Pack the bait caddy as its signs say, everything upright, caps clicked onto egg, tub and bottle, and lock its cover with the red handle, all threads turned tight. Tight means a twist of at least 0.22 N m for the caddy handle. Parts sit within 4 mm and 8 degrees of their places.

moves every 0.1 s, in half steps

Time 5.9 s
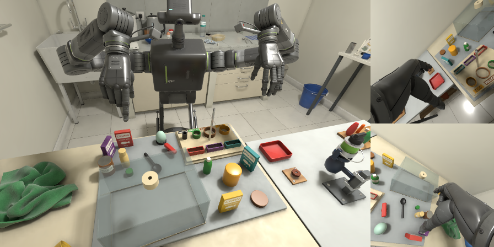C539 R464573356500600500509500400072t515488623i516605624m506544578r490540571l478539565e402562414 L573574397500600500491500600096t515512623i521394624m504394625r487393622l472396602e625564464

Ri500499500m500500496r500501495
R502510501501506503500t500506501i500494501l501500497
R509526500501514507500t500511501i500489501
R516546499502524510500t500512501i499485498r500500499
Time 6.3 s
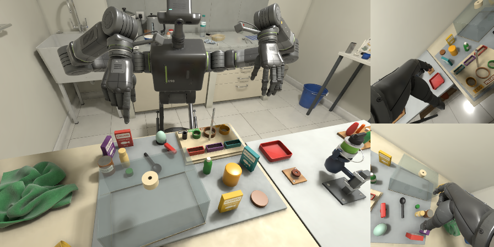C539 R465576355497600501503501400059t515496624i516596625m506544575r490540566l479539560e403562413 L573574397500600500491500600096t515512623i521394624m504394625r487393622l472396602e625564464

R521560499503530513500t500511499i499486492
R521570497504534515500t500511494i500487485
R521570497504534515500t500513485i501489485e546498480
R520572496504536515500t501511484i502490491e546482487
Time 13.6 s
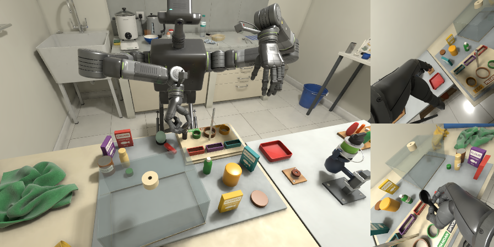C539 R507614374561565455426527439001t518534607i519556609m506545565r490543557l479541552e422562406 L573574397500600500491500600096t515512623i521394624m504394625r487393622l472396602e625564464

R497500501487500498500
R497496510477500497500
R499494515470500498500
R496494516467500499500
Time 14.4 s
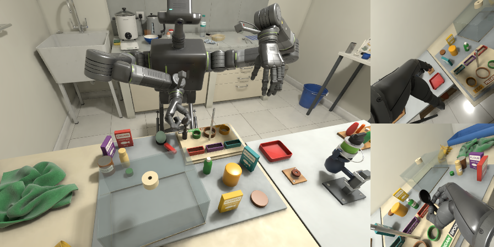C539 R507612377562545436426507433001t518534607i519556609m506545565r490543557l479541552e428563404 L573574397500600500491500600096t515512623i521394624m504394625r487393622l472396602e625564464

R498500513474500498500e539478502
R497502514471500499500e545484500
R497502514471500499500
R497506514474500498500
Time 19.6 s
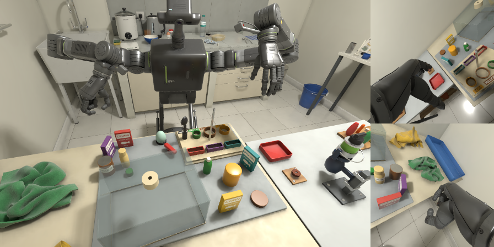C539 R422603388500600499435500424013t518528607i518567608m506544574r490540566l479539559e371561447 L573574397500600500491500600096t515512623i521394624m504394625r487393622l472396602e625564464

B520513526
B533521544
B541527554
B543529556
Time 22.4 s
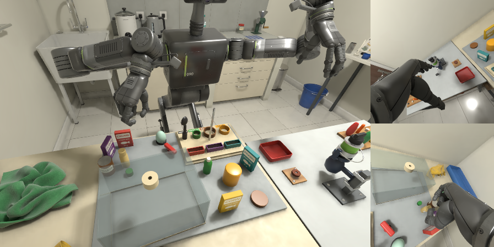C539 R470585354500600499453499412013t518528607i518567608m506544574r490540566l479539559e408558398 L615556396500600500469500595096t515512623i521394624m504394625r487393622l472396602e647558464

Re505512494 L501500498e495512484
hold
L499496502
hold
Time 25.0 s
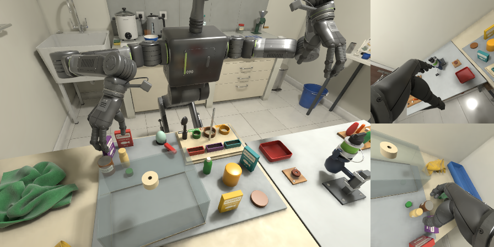C539 R448602348500600500457500410064t515509625i524589626m506589625r490540566l479539559e395565413 L615556396500600500469500595096t515512623i521394624m504394625r487393622l472396602e647560462

R432566475t500501500i500497500m500497500r500500501l500500501
R449560477500498500500t500502500i500497500m500496500r499500500l500499500
R466550483t500496500i500500499m500498500r500500501l500500501
R484530492i500499500m500499500
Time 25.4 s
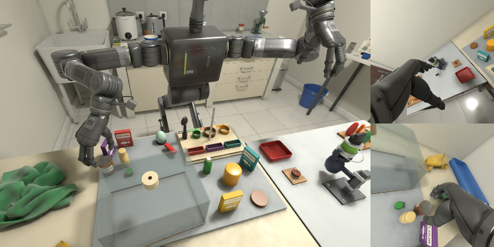C539 R438613343500600501458501409060t515511625i524586625m506585625r490540566l479539560e391568420 L615556396500600500469500595096t515512623i521394624m504394625r487393622l472396602e647560462

Rm500499500
Ri500498500
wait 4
R502496501
R504496502
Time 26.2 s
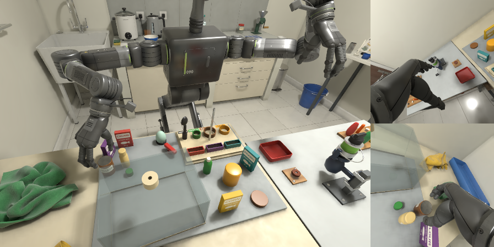C539 R438614343500600500458500409060t515509625i524584625m506585625r490540566l479539560e391568420 L615556396500600500469500595096t515512623i521394624m504394625r487393622l472396602e647560462

hold
hold
hold
R502506501
R502516501
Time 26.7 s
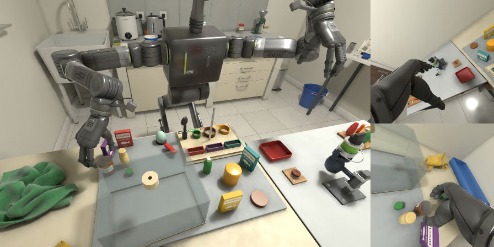C539 R439614343500600500458500409060t515509625i524584625m506585625r490540566l479539560e391568420 L615556396500600500469500595096t515512623i521394624m504394625r487393622l472396602e647560462

R502526501497500501500
R500530500t500502500i500498500m500498500
R500528500t500504500r500500499l500500499
R500522500t500501500i500498500m500498500r499500500
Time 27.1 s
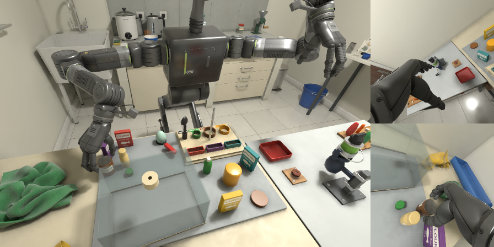C539 R439620343500600499458499409057t515511625i523583625m506583625r490540566l479539560e391569420 L615556396500600500469500595096t515512623i521394624m504394625r487393622l472396602e647560462

R501516503t500504500i500495500m500495500
R501510503t500504500i500495500m500495500
Ri500495500m500495500
Rt500504500i500495500m500495500r501500500l501500500
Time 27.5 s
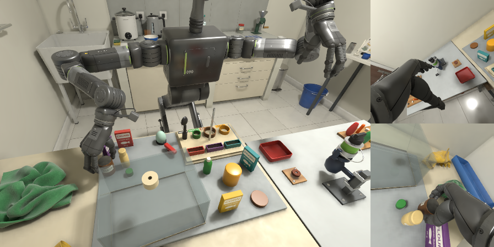C539 R439623343500600499458499409048t515515625i523578625m506578625r489540566l478539559e391569420 L615556396500600500469500595096t515512623i521394624m504394625r487393622l472396602e647560462

Rt500504500i500495500m500495500
Rt500504500i500495500m500495500
Rt499500500i500495500m500495500
Rt500503499i500499500m500498499
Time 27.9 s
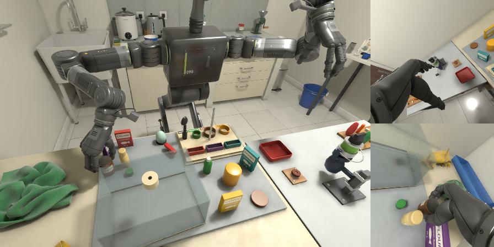C539 R439623343500600499458499409041t515517625i524573625m506574626r491540566l479539559e391569420 L615556396500600500469500595096t515512623i521394624m504394625r487393622l472396602e647560462

Rt500510498i500497499m500497498r500500498l500500499
Rt501517497i499496499m500495498r500500497l500500497
Rt501517497i499494499m500493498
R502480501i499492499m500492498r500500497l501500497
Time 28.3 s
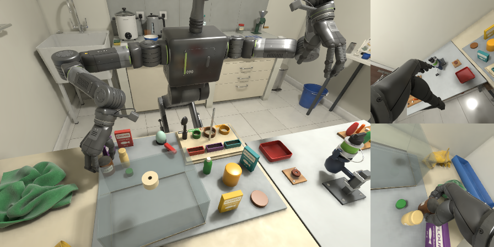C539 R439623343500600499458499409039t515519624i523573625m506574625r491540563l479539557e391569420 L615556396500600500469500595096t515512623i521394624m504394625r487393622l472396602e647560462

R503450499500502500500m500491498r500500497l501501498
R505418498500508500500l501501498
R510394498500514500500r499500497l500500498
R526392506500518500500
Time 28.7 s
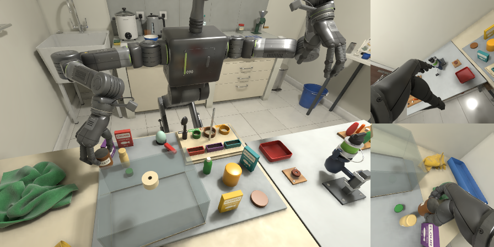C539 R440610342500600499453499412039t515519624i524573625m506573625r491540560l479540554e392568417 L615556396500600500469500595096t515512623i521394624m504394625r487393622l472396602e647560462

R551406519500522500500t502516497r500501497l500500498
R575428533500524500500
R593450542502522501500e557474426
R603468549502522501500r499501498l500501499e564468425
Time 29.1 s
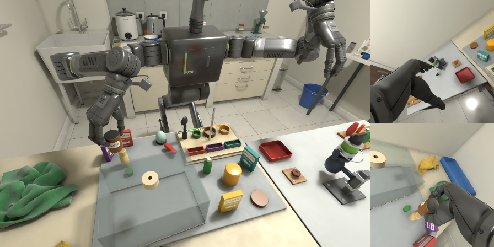C539 R453595347500600499440500420039t516519624i524573625m506573625r491541558l479540552e400564405 L615556396500600500469500595096t515512623i521394624m504394625r487393622l472396602e647560462

R606476553500520500500e571438433
R605480554500520500500e578412443 L501498503e500498500
R604478556500522500500t501516497r500502499l500501499e588396452
R601480557502522501500e596398461
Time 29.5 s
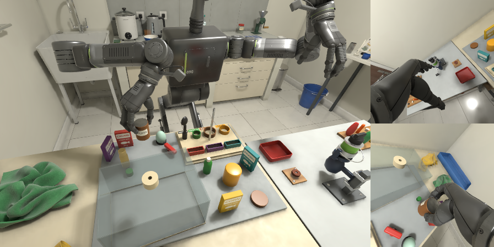C539 R473591357500600499430499429039t516519624i524573625m506573625r490542556l478541551e415549393 L615556396500600500469500595096t515512623i521394624m504394625r487393622l472396602e647560462

R601480557502522501500e609400469
R604480556500520500500e616400482
R602482555500520500500e623402496
R602484555500522500500e626404511
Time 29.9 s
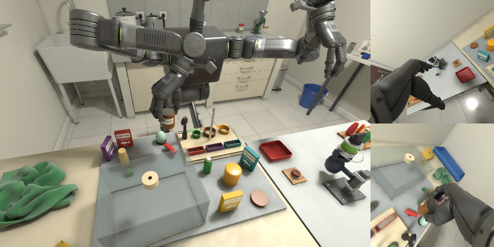C539 R494587368499600499420498440039t516519624i524573625m506573625r490543556l478542551e438529389 L615556396500600500469500595096t515512623i521394624m504394625r487393622l472396602e647560462

R602486555501522498500e632408526
R599496556501522498500e632420539
R598506560501522498500e631442538
R583532562500524500500e619478521
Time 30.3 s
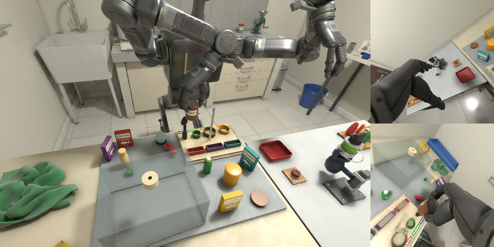C539 R514587379498600499412498453039t516519624i524573625m506573625r490543556l478542551e464513396 L615556396500600500469500595096t515512623i521394624m504394625r487393622l472396602e647560462

R564558559501522498500e600510501
R551582550503522499500e586542480
R549590536503520499500e582558474
R550584521501518498500
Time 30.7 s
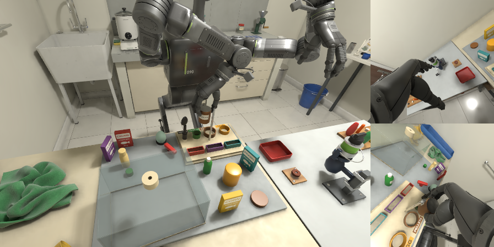C539 R527601389498600500406498467039t516519624i524573625m506573625r490543556l478542551e483519393 L615557396500600500469500595096t515512623i521394624m504394625r487393622l472396602e647560462

R546566512498514499500
R530544506500510500500e541546485
R513520504
R500504500
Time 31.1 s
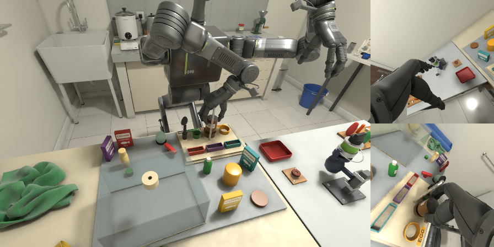C539 R534612390498600500403498475039t516519624i524573625m506573625r490543556l478542551e492528391 L615556396500600500469500595096t515512623i521394624m504394625r487393622l472396602e647560462

hold
hold
hold
hold
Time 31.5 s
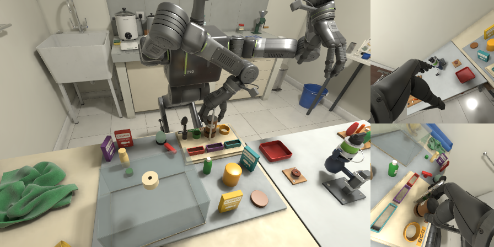C539 R534612390498600500403498474039t516519624i524573625m506573625r490543556l478542551e492528391 L615556396500600500469500595096t515512623i521394624m504394625r487393622l472396602e647560462

hold
R496498500
hold
hold
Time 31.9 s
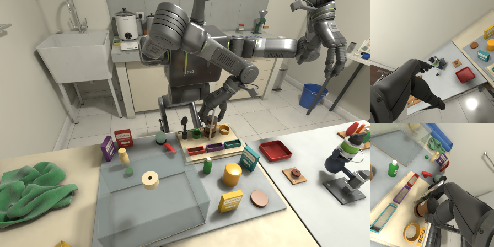C539 R533612390498600500403498474039t516519624i524573625m506573625r490543556l478542551e492528390 L615556396500600500469500595096t515512623i521394624m504394625r487393622l472396602e647560462

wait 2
R496502503498500499500
R496506503497500501500
R496508503
R497510501
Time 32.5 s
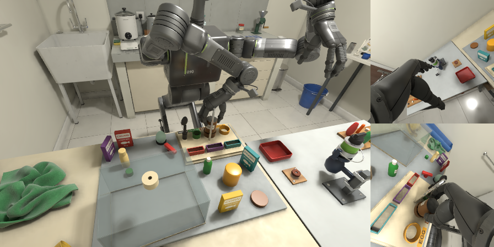C539 R533613390498600499403497474039t516519624i524573625m506573625r490543556l478542551e493528390 L615556396500600500469500595096t515512623i521394624m504394625r487393622l472396602e647560462

R497510501e502516492
R497510501e501520489
R497510501t500516497i499492498m500492498e499520488
R497510501
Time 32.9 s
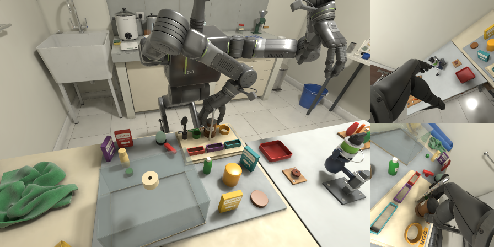C539 R533616390497600499403497474039t515519624i524572625m506573625r490543556l478542551e493531389 L615556396500600500469500595096t515512623i521394624m504394625r487393622l472396602e647560462

R496510503
R497510501
R499510502e504518493
R499508502
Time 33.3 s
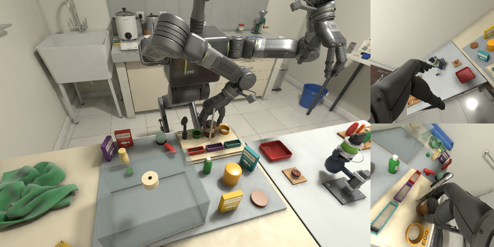C539 R533618390497600499403497474039t515519624i524573625m506573625r490543556l478542551e493534388 L615556396500600500469500595096t515512623i521394624m504394625r487393622l472396602e647560462

hold
hold
hold
R497500501
Rt501512498i499494499m500494498
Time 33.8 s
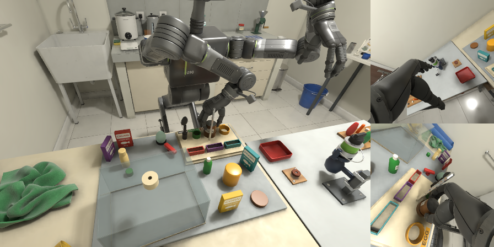C539 R533618390498600499403497474039t515519624i524573625m506573625r490543556l478542551e493535387 L615556396500600500469500595096t515512623i521394624m504394625r487393622l472396602e647560462

Rt500504500i500498500m500498500
R497498501t500499500i500501500m500501500
R497496501t500499500i500501500m500501500
Rt500498500i500502500m500502500
R499496502t500498500i500502500m500502500
R499490502t500498500i500502500m500502500
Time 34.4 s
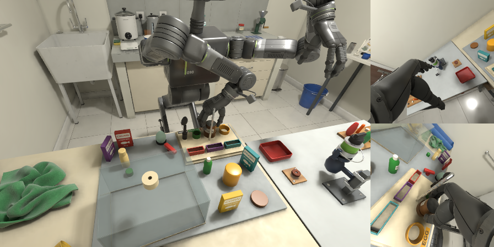C539 R533618390498600499403497474045t515516624i524575625m507576626r490543556l478542551e493534387 L615556396500600500469500595096t515512623i521394624m504394625r487393622l472396602e647560462

R497466501t500493500i500508500m500508500r500499502l500499501
R496440498500498500500t500491500i500511500m500511500r500498506l501498505
R496416485498490499500r500499505l500499504
R496406467499480497500i500505500r500499503l501498504
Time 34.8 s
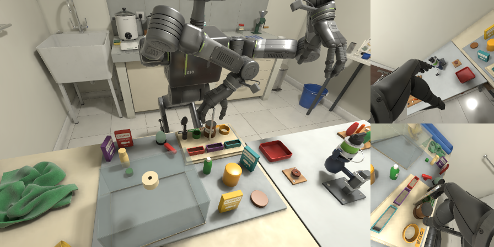C539 R533606388498600499405497470064t515507624i524586625m507587626r490541561l478540555e490529389 L615556396500600500469500595096t515512623i521394624m504394625r487393622l472396602e647560462

R495412448499470497500r500498504l500499504
R499428435497464496500l501499504e461468507
R508452426497460496500r500499503
R519474418497460496500r500500502
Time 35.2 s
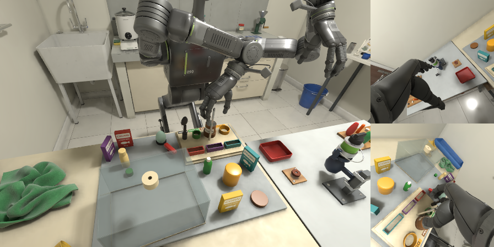C539 R534593374501600498415499448066t515506624i524587625m507587626r490539565l479539559e482523390 L615556396500600500469500595096t515512623i521394624m504394625r487393622l472396602e647560462

R527496415497460496500l500500501
R532508413498460495500r500501501
R535514417498460495500
R537518418496460494500
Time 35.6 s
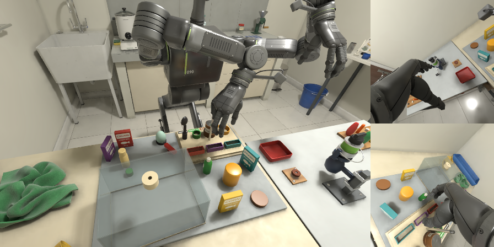C539 R541595357504600498432501427066t515506624i524587625m507587626r490540566l479539560e480527387 L615556396500600500469500595096t515512623i521394624m504394625r487393622l472396602e647560462

R537522420496460496500
R539526421496460496500
R540532424496460494500
R542536429496460494500e512536486
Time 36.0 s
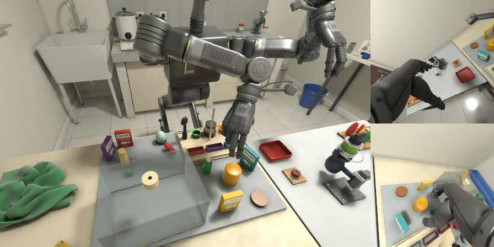C539 R549600341507600498454501411066t515506624i524587625m507587626r490540566l479539560e481534384 L615556396500600500469500595096t515512623i521394624m504394625r487393622l472396602e647560462

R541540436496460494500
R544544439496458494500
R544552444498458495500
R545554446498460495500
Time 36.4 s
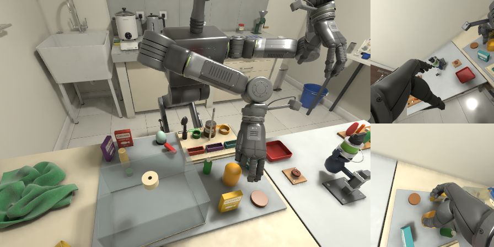C539 R558609329510599499481501402066t515506624i524587625m507587626r490540566l479539560e483542381 L615556396500600500469500595096t515512623i521394624m504394625r487393622l472396602e647560462

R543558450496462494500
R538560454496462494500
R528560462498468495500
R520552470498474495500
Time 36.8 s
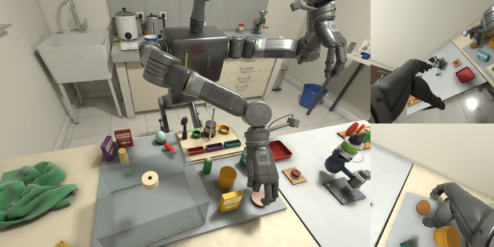C539 R564621320513599501504500400066t515506624i524587625m507587626r490540566l479539560e487553379 L615556396500600500469500595096t515512623i521394624m504394625r487393622l472396602e647560462

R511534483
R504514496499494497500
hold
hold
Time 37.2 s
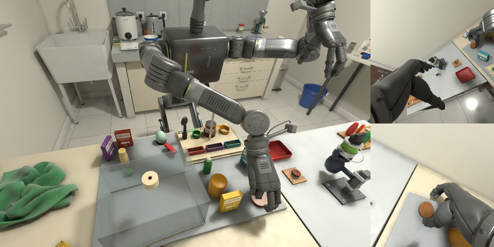C539 R566624318514599501509500400066t515506624i524587625m507587626r490540566l479539560e487557378 L615556396500600500469500595096t515512623i521394624m504394625r487393622l472396602e647560462

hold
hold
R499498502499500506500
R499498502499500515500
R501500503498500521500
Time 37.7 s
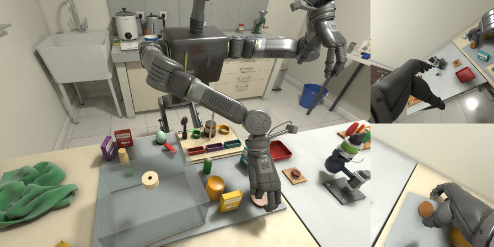C539 R566624318510600501509500400066t515506624i524587625m507587626r490540566l479539560e490558379 L615556396500600500469500595096t515512623i521394624m504394625r487393622l472396602e647560462

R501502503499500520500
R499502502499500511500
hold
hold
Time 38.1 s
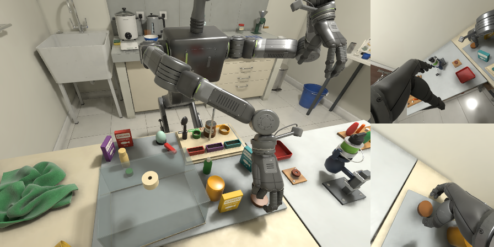C539 R566625318501600500509500400066t515506624i524587625m507587626r490540566l479539560e494558381 L615556396500600500469500595096t515512623i521394624m504394625r487393622l472396602e647560462

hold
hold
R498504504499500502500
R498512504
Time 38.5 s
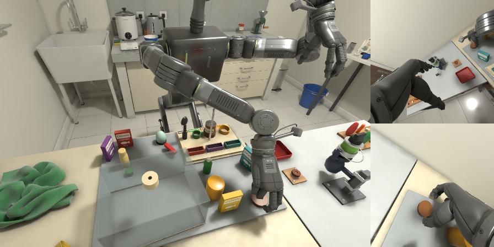C539 R566625318500600500509500400066t515506624i524587625m507587626r490540566l479539560e494559381 L615556396500600500469500595096t515512623i521394624m504394625r487393622l472396602e647560462

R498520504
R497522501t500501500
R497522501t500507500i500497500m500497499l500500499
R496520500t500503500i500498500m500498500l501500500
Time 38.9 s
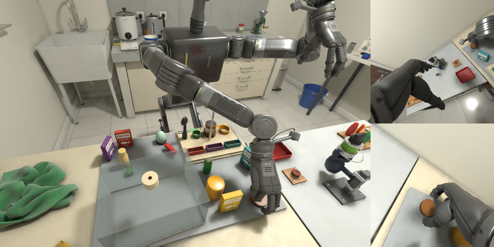C539 R566629319500600500509500400064t515508624i524586625m507587625r490540566l479539560e495561381 L615556396500600500469500595096t515512623i521394624m504394625r487393622l472396602e647560462

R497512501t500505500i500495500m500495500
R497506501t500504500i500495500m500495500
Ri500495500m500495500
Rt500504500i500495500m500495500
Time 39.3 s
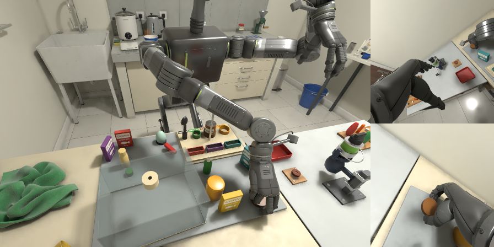C539 R566632318500600500509500400052t515513624i524581625m506581625r490540566l479539560e496562381 L615556396500600500469500595096t515512623i521394624m504394625r487393622l472396602e647560462

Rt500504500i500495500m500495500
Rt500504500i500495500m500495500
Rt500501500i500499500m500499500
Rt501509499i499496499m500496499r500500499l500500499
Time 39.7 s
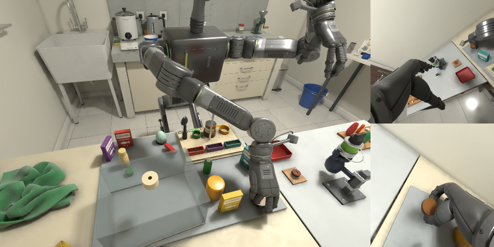C539 R566632318500600500509500400048t515514625i524577626m506578626r490540566l479539560e496562381 L615556396500600500469500595096t515512623i521394624m504394625r487393622l472396602e647560462

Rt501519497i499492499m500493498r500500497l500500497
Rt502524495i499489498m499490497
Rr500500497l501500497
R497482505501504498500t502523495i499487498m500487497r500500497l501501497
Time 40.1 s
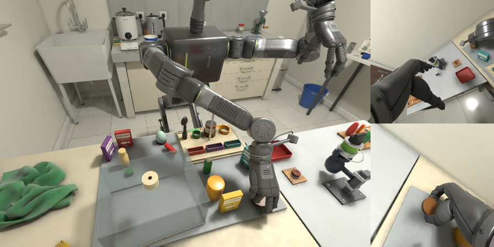C539 R566632318500600500509500400045t515517624i524577625m506577625r490540563l479539557e496562381 L615556396500600500469500595096t515512623i521394624m504394625r487393622l472396602e647560462

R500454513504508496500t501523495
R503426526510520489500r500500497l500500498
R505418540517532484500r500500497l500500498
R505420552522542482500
